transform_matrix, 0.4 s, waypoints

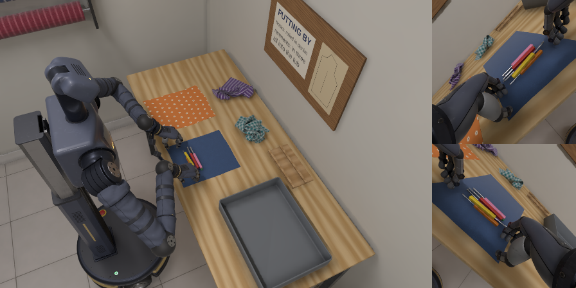R 398 -96 30, 3 1 -100, 97 22 3, 29, tips 15 25 124, 21 69 125, 4 69 125, -13 69 122, -28 72 109. L 393 108 30, 3 0 -100, -98 18 -3, 29, tips 15 -25 125, 21 -69 125, 4 -69 125, -12 -70 122, -28 -72 110. Base. Camera 181 -938 1414, 24 56 -79, 92 -38 1
right matrix: -0.222 0.975 0.028 0.398 0.975 0.222 0.006 -0.096 -0.001 0.029 -1.000 0.030; gripper: 0.029; thumb: 0.015 0.025 0.124; index: 0.021 0.069 0.125; middle: 0.004 0.069 0.125; ring: -0.013 0.069 0.122; little: -0.028 0.072 0.109
left matrix: -0.175 -0.984 0.027 0.393 -0.985 0.175 -0.004 0.108 -0.001 -0.027 -1.000 0.030; gripper: 0.029; thumb: 0.015 -0.025 0.125; index: 0.021 -0.069 0.125; middle: 0.004 -0.069 0.125; ring: -0.012 -0.070 0.122; little: -0.028 -0.072 0.110
base: 0.000 0.000 0.000

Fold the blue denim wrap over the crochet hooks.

right matrix: -0.223 0.974 0.028 0.398 0.975 0.223 0.006 -0.096 -0.001 0.028 -1.000 0.025; little: -0.027 0.072 0.109
left matrix: -0.166 -0.986 0.028 0.393 -0.986 0.166 -0.006 0.108 0.001 -0.029 -1.000 0.025; thumb: 0.015 -0.024 0.125; little: -0.028 -0.073 0.109
base: 0.000 0.000 0.001
